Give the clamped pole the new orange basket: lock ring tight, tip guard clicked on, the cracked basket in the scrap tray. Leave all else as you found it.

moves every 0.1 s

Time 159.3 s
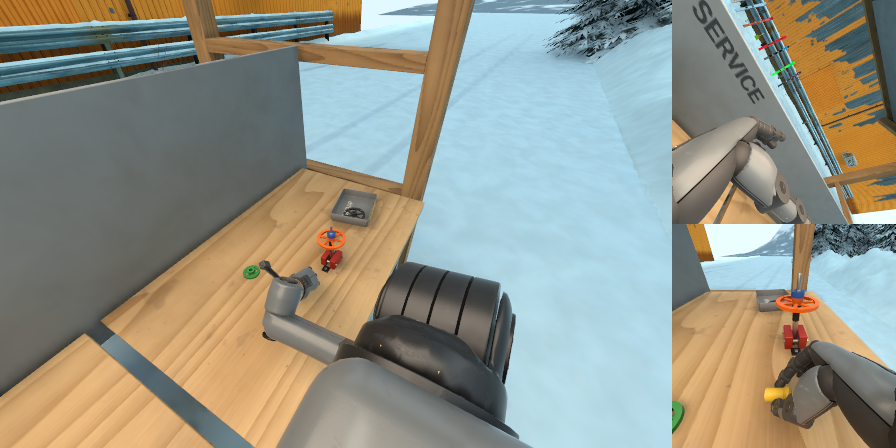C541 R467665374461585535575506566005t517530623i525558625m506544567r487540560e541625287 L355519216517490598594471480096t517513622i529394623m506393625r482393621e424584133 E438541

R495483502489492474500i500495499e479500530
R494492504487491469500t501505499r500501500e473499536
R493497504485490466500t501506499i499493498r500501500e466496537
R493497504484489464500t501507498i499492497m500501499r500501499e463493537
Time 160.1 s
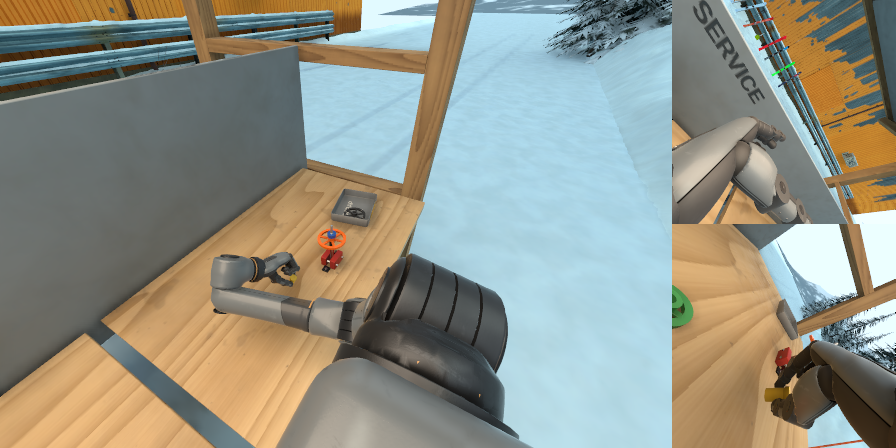C541 R466661375553585498539478589005t517530623i524558625m506545565r487542558e513619314 L355519216517490598594470481096t517513622i529394623m506393625r482393621e424584133 E438541

R495501502487492473500m500499501r500500501e462495497
R496503499490493478500e470495495
R498511499495495487500i500495499m500500502r500499502e482497496
R500519500498498496500
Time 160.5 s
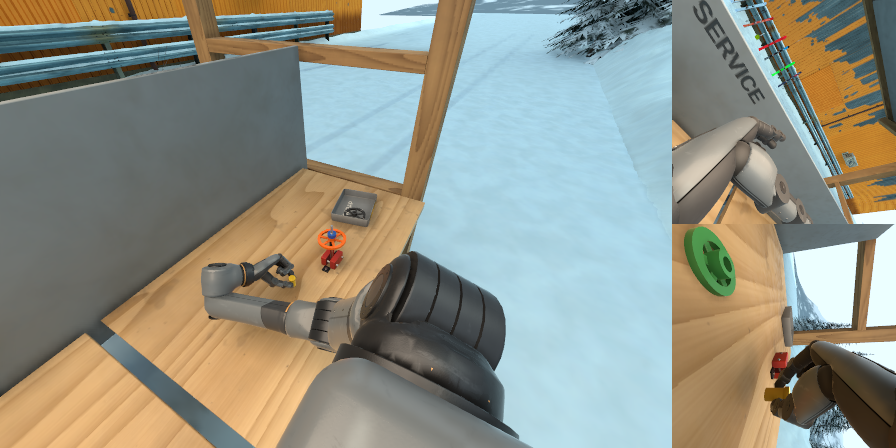C541 R465662376574567494526480595005t517530623i525558625m506544566r487542559e500617313 L355519216517490598594470481096t517513622i529394623m506393625r482393621e424584133 E438541

R501519500m500500501
R501515500
R500510500
R500505500
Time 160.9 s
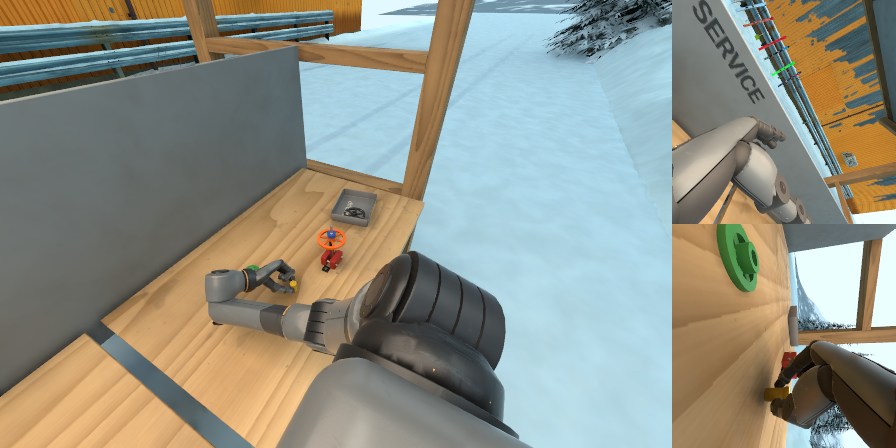C541 R465669375574566493526481595005t517530623i525558625m506544567r487541560e498616312 L355519216517490598594470480096t517513622i529394623m506393625r482393621e424584133 E438541

R500502500
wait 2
Rt502506498i499493497
Rt501505499i499494498
Rt501502500i500498500
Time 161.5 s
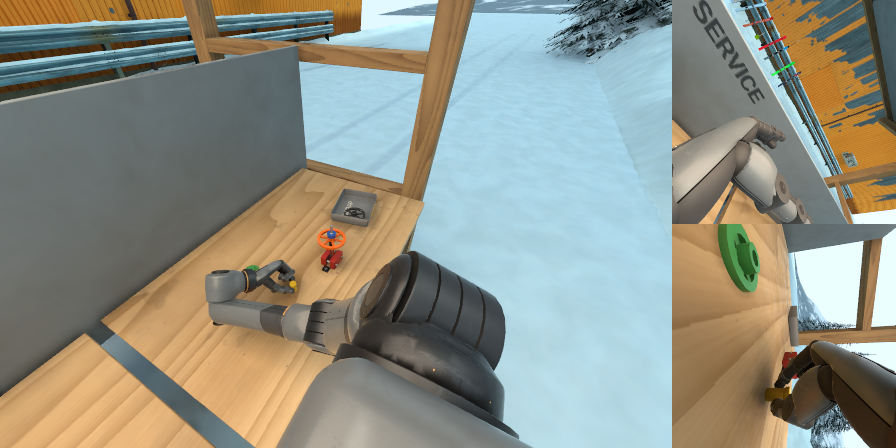C541 R465669376574567493526481595005t517530623i524558625m506544567r487541560e497616312 L355519216517490598594470480096t517513622i529394623m506393625r482393621e424584133 E438541

R500501500499499500500t500499500i500501500
Rt500499500i500502500
Rt500498500i500502500
Rt500497500i500503500
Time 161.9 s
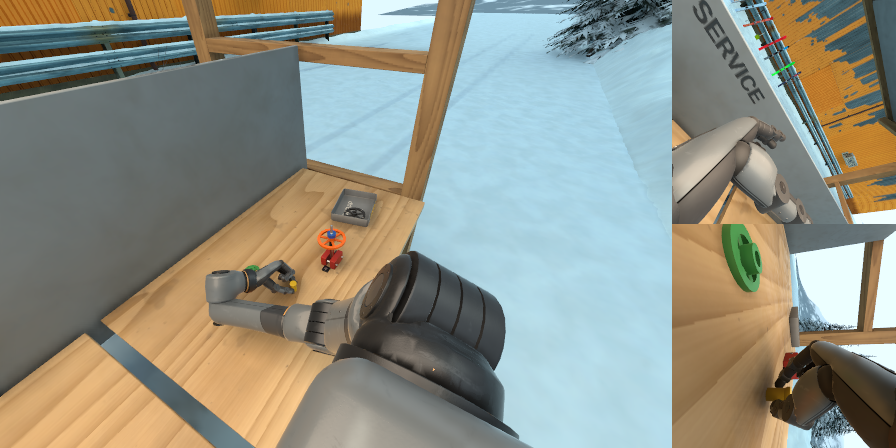C541 R465670375574567493525482595008t517528623i525561625m506544567r487541560e498617312 L355519216517490598594470480096t517513622i529394623m506393625r482393621e424584133 E438541

Rt500494500i500507500m500500501r500500501
Rt500490500i501512500m500500504r500499504
R500499500t500486500i501515500m500500506r500499505
R499495500t500487500i501513500m500500505r500499505
